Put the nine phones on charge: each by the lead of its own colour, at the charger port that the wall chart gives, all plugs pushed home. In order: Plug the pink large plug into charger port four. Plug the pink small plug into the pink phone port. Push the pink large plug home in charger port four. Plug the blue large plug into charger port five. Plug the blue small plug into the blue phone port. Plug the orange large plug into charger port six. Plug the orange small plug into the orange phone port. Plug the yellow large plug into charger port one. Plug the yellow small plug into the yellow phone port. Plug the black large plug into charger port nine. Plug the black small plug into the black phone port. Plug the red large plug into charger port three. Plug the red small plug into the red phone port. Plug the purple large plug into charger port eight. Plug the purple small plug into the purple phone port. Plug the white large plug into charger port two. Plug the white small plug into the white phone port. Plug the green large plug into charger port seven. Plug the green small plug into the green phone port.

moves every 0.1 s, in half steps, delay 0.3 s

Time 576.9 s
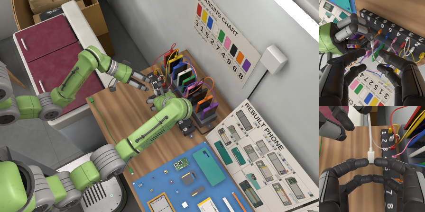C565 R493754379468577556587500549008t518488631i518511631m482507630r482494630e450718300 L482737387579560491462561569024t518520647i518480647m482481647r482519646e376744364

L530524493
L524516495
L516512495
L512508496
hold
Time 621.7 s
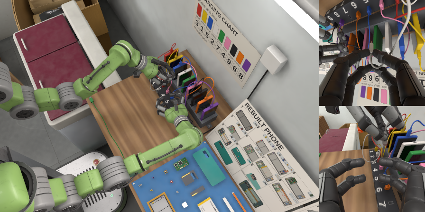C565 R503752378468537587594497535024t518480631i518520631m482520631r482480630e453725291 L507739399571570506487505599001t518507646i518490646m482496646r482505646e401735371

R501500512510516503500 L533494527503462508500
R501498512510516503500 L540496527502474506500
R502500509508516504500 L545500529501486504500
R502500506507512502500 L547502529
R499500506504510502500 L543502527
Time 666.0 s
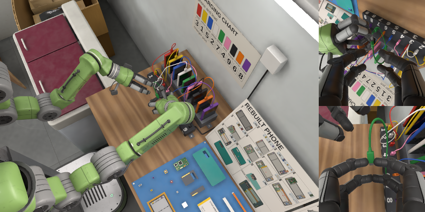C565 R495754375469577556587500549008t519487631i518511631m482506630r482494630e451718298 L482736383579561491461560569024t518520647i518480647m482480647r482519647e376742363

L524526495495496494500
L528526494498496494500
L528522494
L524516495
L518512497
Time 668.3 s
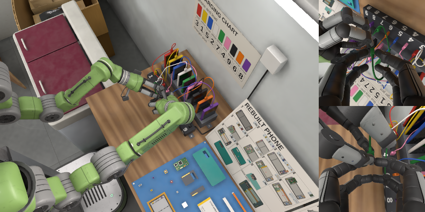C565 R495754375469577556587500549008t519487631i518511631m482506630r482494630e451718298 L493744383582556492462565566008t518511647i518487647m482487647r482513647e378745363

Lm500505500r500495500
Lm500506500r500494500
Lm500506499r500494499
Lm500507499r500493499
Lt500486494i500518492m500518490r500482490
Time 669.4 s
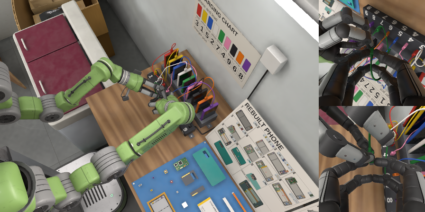C565 R495754375469577556587500549008t519487631i518511631m482506630r482494630e451718298 L493744383582556492462565566001t518507646i518490646m482495647r482504647e378745363

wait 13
Rt500502499i500497499m500498499r500502499
Rt500500501i500499500m500499500r500501500
Rt500499500i500501500m500501500r500499500
Rt500498500i500502500m500502500r500498500
Rt500498499i500503499m500502499r500498499
Rt500497500i500503500m500503500r500497500
Rt500492500i500508500m500511500r500488500
Rt500495500i500506500
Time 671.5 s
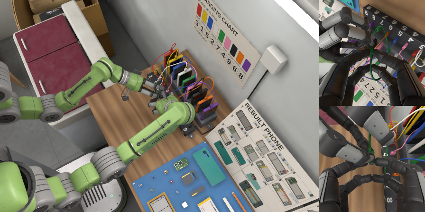C565 R495754375469577556587500549012t519485631i518513631m482508630r482492631e451718298 L493744383582556492462565566001t518507646i518490646m482495647r482504647e378745363

hold
Rm500504500
Rt500501500
hold
hold
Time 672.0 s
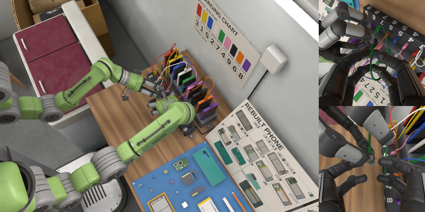C565 R495754375469577556587500549024t519479631i518520631m482518630r482481631e451718298 L493744383582556492462565566001t518507646i518490646m482495647r482504647e378745363

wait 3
R500494493
R502486483
R507476467
R511464452
R516458445 L504496502504500502500
R519460448504502502500 L516492508510500507500
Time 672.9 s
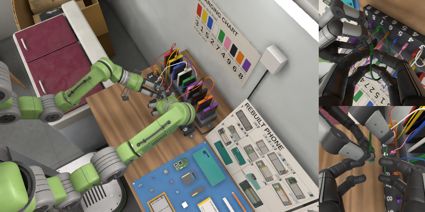C565 R496752373469577556587500549024t519480631i518520631m482520630r482480631e451717296 L493744383582556492462565566001t518507646i518490646m482495647r482504647e378745363

R518474464511506504500 L535488516522502513500
R518494487515510506500 L551486524533502520500
R518506507520514507500 L561484531539500525500
R515512516523516508500 L564480532543500527500
R513514518526516508500 L564480532545500526500
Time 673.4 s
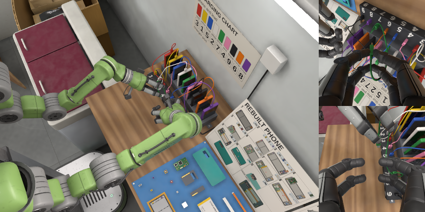C565 R501744361470572563589498545024t519480631i518520631m482520630r482480631e451715290 L499743386576564500458551575001t518507646i518490646m482495647r482504647e388741365

R513514518528518507500 L563480530544500525500
R512516519528518507500 L561482531537500522500
R513518520527518510500 L559486531528500517500
R514516522527518510500 L557494532516500508500
R514516522526518508500 L555500533
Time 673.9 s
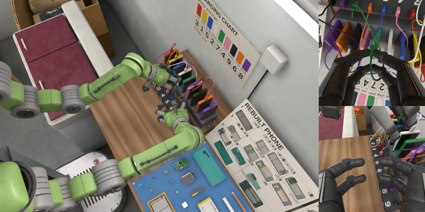C565 R506747367476553581595496530024t519480631i518520631m482520630r482480631e449724287 L517739396559576526451509587001t518507646i518490646m482495647r482504647e412726366

R512516519525518506500 L547502529
R510514517522516506500 L534500522502500499500
R506510515518512504500 L518502514
R504508512515510504500 L506504505
R500504507510506503500 L498504501
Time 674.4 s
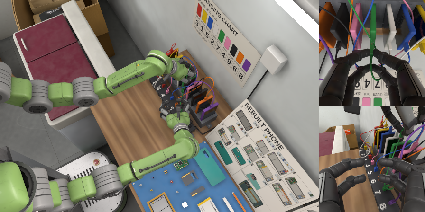C565 R511751373487531594599499514024t519480631i518520631m482520630r482480631e447731285 L531739404556577531451500587001t518507646i518490646m482495647r482504647e424716369

hold
hold
hold
hold
hold
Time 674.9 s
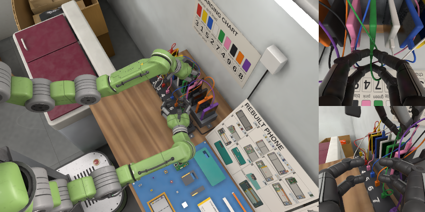C565 R512752375490524597600500510024t519480631i518520631m482520630r482480631e446733285 L532740404556576532451500587001t518507646i518490646m482495647r482504647e425716369

R497498502
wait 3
L497502502497500500500
L497506502
L497508502497500500500
L497508502497500500500
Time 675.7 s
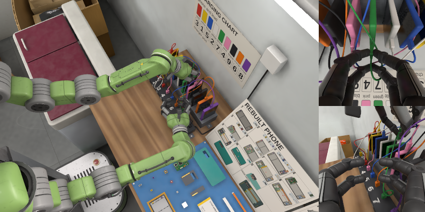C565 R512752375490524596600500510024t519480631i518520631m482520630r482480631e446733285 L532740404556576531451501587001t518507646i518490646m482495647r482504647e424716369

L496506501
L497508500
L497510500
L497514500
L496518501
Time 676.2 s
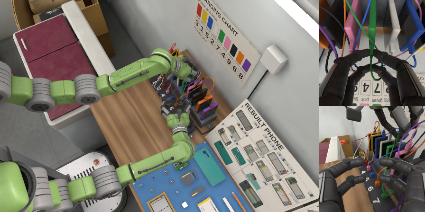C565 R512752375490524596600500510024t519480631i518520631m482520630r482480631e446733285 L532742405557577530451502587001t518507646i518490646m482495647r482504647e424717370

L496524501
L497528502
L498532501
hold
hold
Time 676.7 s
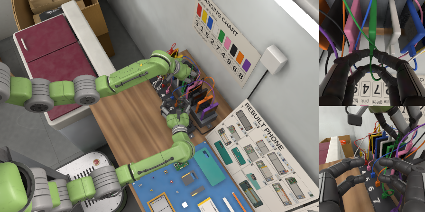C565 R511752375490524597600500510024t519480631i518520631m482520630r482480631e446733285 L532744405558576530451503587001t518507646i518490646m482495647r482504647e424718370

L497524502
hold
hold
L498514501t501471481i500542470
L499506498t501479488i500533480m500531478r500469478
L499504498t501496497i500512494m500508493r500492493
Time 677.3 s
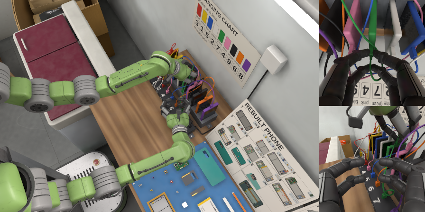C565 R511752375490524597600500510024t519480631i518520631m482520630r482480631e446733285 L532744405557576530451503587001t517507646i518490646m482495647r482504647e424718370

L499502498t501508500i500495500m500490499r500510499
L498502497t501509501i500492501m500488500r500513500
L498500497501500502500t500508501i500491501m500487501r500514501
L495496496t500506501i500494501m500489502r500511502
L489496496500500503500i500498500m500492501r500508501
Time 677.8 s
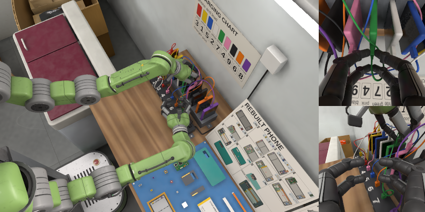C565 R512752375490524596600500510024t519480631i518520631m482520630r482480631e446733285 L532745404556577530451502587010t518513646i518488646m482490645r482510645e424717370

L483498490499500506500i500501500r500505501
L479500488496500508500t500496499i500506499m500504499r500496499
L476502488494500509500t500489496i500514495m500516495r500485495
L476502488497500510500t500483493i500522490m500525490r500475490
L482502489498500507500t500484494i500521490m500523490r500477490
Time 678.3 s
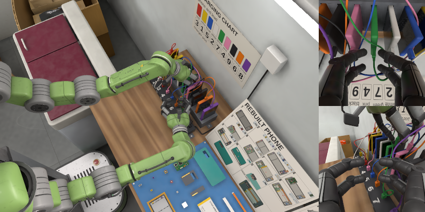C565 R512752375490524596600500510024t519480631i518520631m482520630r482480631e446733285 L529745402553580529451501587016t518517646i518485646m482481646r482519646e423717369

L488500494498500504500t500507503i500489504m500491504r500509504
Lt500509504m500487505r500512505
L494500499500500503500m500486505r500513505
Lm500493502r500506502
Lm500499500r500501500
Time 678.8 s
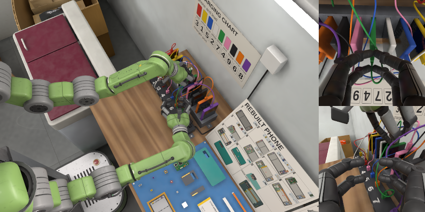C565 R512752375490524596600500510024t519480631i518520631m482520630r482480631e446733285 L526745400549583527451500587007t518513645i518490645m482488645r482513645e423717368

Lm500502499r500498499
R498498497 L494498499
R500496483503500500500 L485496494m500502500
R502492466506500501500 L475492486r500499500
R505488446510500500500 L458486477
R507484430510500500500 L440482467
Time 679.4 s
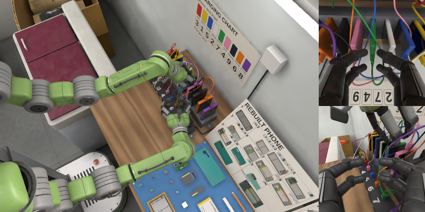C565 R512752374490524597600500510024t519480631i518520631m482520630r482480631e446733284 L525745400548583527451500587016t518517647i518484646m482483646r482517647e422717368

R510482417513498500500 L426472458
R509480413513498500500 L417460453
R511482412514498502500 L410456450500500500500
R512482413514498502500 L407456450502500499500
R512482416513498500500 L403458448504498495500
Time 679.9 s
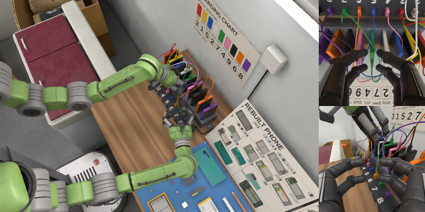C565 R514749357490515598599500510024t519480631i518520631m482520630r482480631e445734277 L511740392549583527451500587017t518517647i518484646m482484647r482517647e411724363

R508484424511498502500 L407464450506498491500
R507486440508498501500e510494487 L425472461506500491500e447526480
R505490456506498501500e516490485 L450482473504500495500
R502494479e512492493 L474492489
R499498496501498502500e506496498 L492498499500500500500
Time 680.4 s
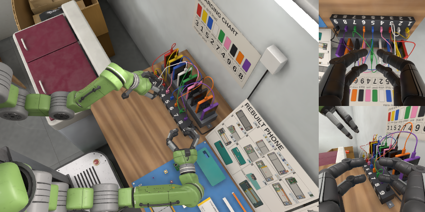C565 R517744334489503599599500511024t519480631i518520631m482520630r482480631e447734270 L486729378555578531451500587017t518517647i518484646m482484647r482517647e393731357

hold
R498498501
hold
hold
hold
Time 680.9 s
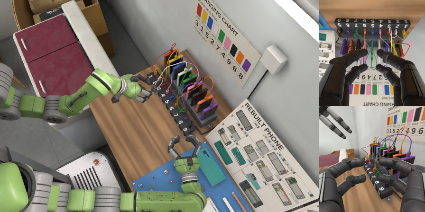C565 R518743331488502599599500512024t519480631i518520631m482520630r482480631e449733269 L483728376556577531451500587017t518517647i518484646m482484647r482517647e391732356

L497498500
hold
hold
hold
hold
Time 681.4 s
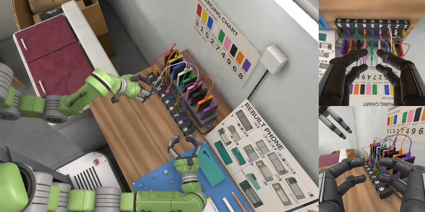C565 R518743331488502599599500512024t519480631i518520631m482520630r482480631e449733269 L483728376556577531451500587017t518517647i518484646m482484647r482517647e391732356

hold
hold
hold
hold
hold
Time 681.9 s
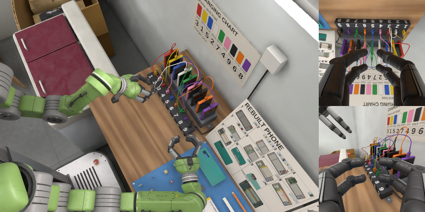C565 R518743331488502599599500512024t519480631i518520631m482520630r482480631e449733269 L483728376556577531451500587017t518517647i518484646m482484647r482517647e391732356

done
